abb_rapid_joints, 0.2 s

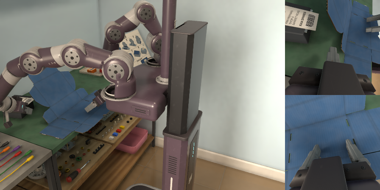R joints -37 27 83 78 34 -54 6, 392 -61 21, 74 0 -67, 0 -100 0, 79. L joints 22 73 15 49 -129 -71 51, 562 213 86, 8 -76 -64, -98 -18 9, 0. Torso joints 765. Base. Camera -429 987 731, 39 -81 -44, -90 -44 0
T_ROB_R: MoveAbsJ [-37.2,26.8,82.8,77.8,33.7,-53.8,5.7], vmax, fine, tool0;
T_ROB_R: g_MoveTo 79.0;
T_ROB_L: MoveAbsJ [21.7,73.1,15.3,48.7,-128.8,-70.8,50.7], vmax, fine, tool0;
T_ROB_L: g_MoveTo 0.0;
Set_torso [765.2];
Set_base [0.0,0.0,0.0];

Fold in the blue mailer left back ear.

T_ROB_R: MoveAbsJ [-36.6,27.8,82.7,77.1,33.1,-52.8,5.5], vmax, fine, tool0;
T_ROB_L: MoveAbsJ [21.1,69.3,17.8,51.3,-130.6,-65.1,44.9], vmax, fine, tool0;
T_ROB_L: g_MoveTo 0.1;
